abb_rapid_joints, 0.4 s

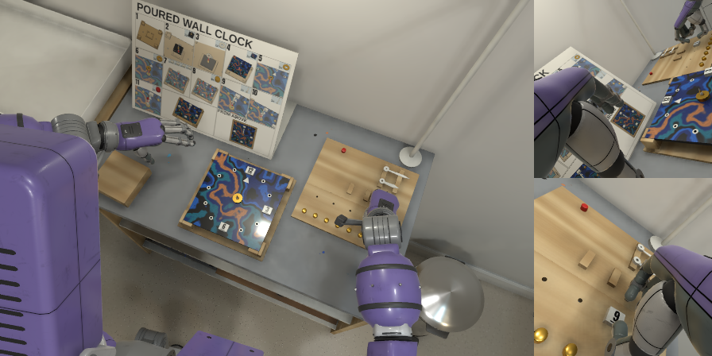R joints 44 58 -26 93 42 -56 30, 532 -396 25, -2 0 -100, 99 -15 -2, 15, tips 18 26 107, 17 68 108, 6 43 74, -10 40 66. L joints 107 60 -104 111 86 -14 -8, 512 100 139, 21 -31 -93, -53 76 -37, 96, tips 15 9 124, 21 -102 125, 4 -102 125, -12 -103 122. Torso joints 440. Base. Camera 152 -238 1033, 37 11 -92, 28 -96 0
T_ROB_R: MoveAbsJ [44.4,57.5,-26.1,92.6,42.1,-56.2,30.2], vmax, fine, tool0;
T_ROB_R: g_MoveTo 15.4;
T_ROB_R: Set_thumb [17.5,25.5,106.8];
T_ROB_R: Set_index [17.0,68.4,107.8];
T_ROB_R: Set_middle [6.4,43.4,74.1];
T_ROB_R: Set_ring [-9.7,40.0,65.6];
T_ROB_L: MoveAbsJ [107.2,60.0,-103.7,110.9,86.2,-13.6,-8.4], vmax, fine, tool0;
T_ROB_L: g_MoveTo 96.0;
T_ROB_L: Set_thumb [15.2,8.7,124.0];
T_ROB_L: Set_index [21.4,-102.3,125.4];
T_ROB_L: Set_middle [4.1,-102.2,125.5];
T_ROB_L: Set_ring [-12.5,-102.9,121.6];
Set_torso [439.9];
Set_base [0.0,0.0,0.0];

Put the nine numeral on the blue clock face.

T_ROB_R: MoveAbsJ [43.7,56.3,-26.7,90.7,41.3,-54.1,29.3], vmax, fine, tool0;
T_ROB_R: g_MoveTo 15.3;
T_ROB_R: Set_thumb [17.5,25.0,106.9];
T_ROB_R: Set_index [16.8,68.4,107.7];
T_ROB_R: Set_middle [6.4,43.7,73.8];
T_ROB_R: Set_ring [-9.8,40.0,65.7];
T_ROB_L: Set_thumb [15.2,8.4,124.4];
T_ROB_L: Set_index [21.4,-102.2,125.6];
T_ROB_L: Set_middle [4.1,-101.9,125.5];
T_ROB_L: Set_ring [-12.5,-102.6,121.6];
Set_base [0.2,0.0,0.0];
